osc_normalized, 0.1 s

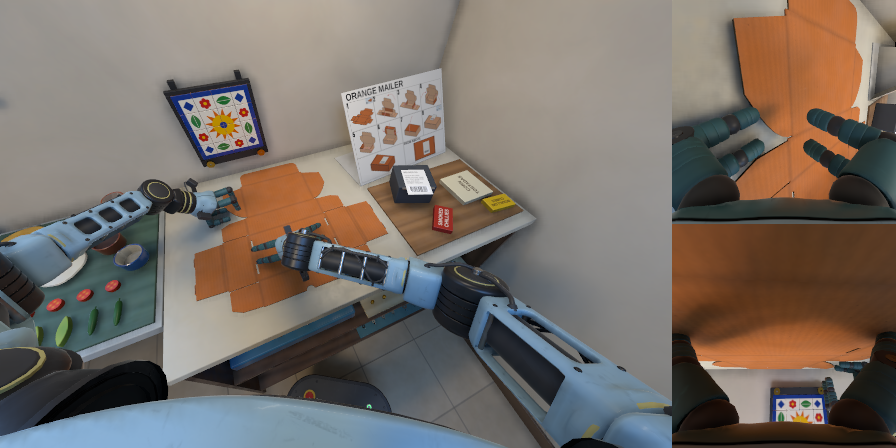R 475 198 11, 55 37 -75, -56 83 0, 112, tips 19 -94 113, 19 93 114, -19 95 113, -19 -94 113. L 566 401 22, 53 -44 -72, 32 -68 66, 42, tips 19 28 112, 19 -30 114, -19 -28 112, -19 28 113. Base. Head 8 52. Camera 122 12 577, 61 9 -79, 14 -99 0

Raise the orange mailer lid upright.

[0.000, 0.000, 0.000, 0.000, 0.000, 0.000, -1.00, 0.000, 0.000, 0.000, 0.000, 0.000, 0.000, 0.000, 0.000, 0.000, 0.000, 0.000, 0.000, 0.011, 0.000, 0.001, 0.060, -0.045, 0.065, 0.29, 0.000, 0.000, 0.000, 0.000, 0.005, -0.007, 0.000, 0.000, 0.000, 0.000, 0.000, 0.000, 0.000, 0.000, 0.000, 0.000, 0.000]
